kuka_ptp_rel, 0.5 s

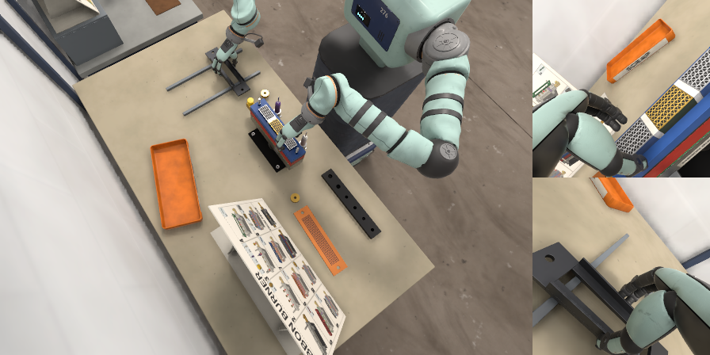R joints 99 71 -110 119 -153 57 -104, 510 -215 31, 0 0 -100, 100 6 0, 47, tips 12 10 105, 18 70 106, 3 70 105. L joints 79 66 -60 121 88 -102 108, 510 174 142, 0 0 -100, -100 -6 0, 44, tips 13 -11 105, 17 -68 105, 3 -68 105. Torso joints 223. Base. Camera 782 453 940, -18 -26 -95, -85 52 2

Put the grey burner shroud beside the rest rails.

R: PTP_REL {A1 -0.57, A2 -0.29, A3 0.02, A4 -0.36, A5 -0.32, A6 -0.24, A7 0.31}
R: GRIP(32.2)
R: SET_thumb({thumb_x -0.1, thumb_y -5.3, thumb_z 1.1})
R: SET_index({index_x 0.6, index_y 2.8, index_z 0.5})
R: SET_middle({middle_x -0.3, middle_y 1.6, middle_z -0.3})
L: PTP_REL {A1 -0.84, A2 -0.33, A3 -0.32, A4 -0.01, A5 -1.31, A6 0.52, A7 0.03}
L: GRIP(40.1)
L: SET_thumb({thumb_x 0.0, thumb_y -2.9, thumb_z 0.0})
L: SET_index({index_x 0.0, index_y 3.0, index_z 0.0})
L: SET_middle({middle_x 0.0, middle_y 3.0, middle_z 0.0})
